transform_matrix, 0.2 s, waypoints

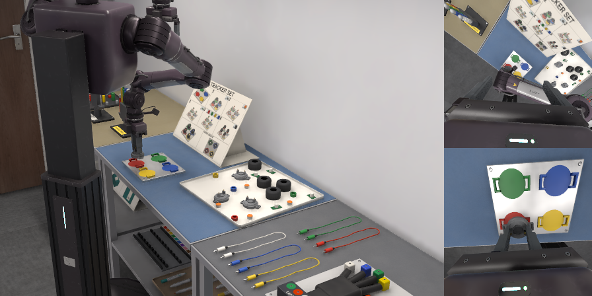R 321 20 76, 0 -1 -100, -55 -83 1, 33. L 440 -47 501, 0 0 -100, 0 -100 0, 110. Base. Camera -1491 -1171 971, 84 38 -38, 41 -91 0
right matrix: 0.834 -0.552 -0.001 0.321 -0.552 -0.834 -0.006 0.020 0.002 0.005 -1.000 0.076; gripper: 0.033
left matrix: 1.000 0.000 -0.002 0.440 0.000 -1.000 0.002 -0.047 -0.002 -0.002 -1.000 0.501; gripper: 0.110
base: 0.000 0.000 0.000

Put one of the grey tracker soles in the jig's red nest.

right matrix: 0.821 -0.571 -0.002 0.323 -0.571 -0.821 -0.002 0.031 0.000 0.003 -1.000 0.064; gripper: 0.000
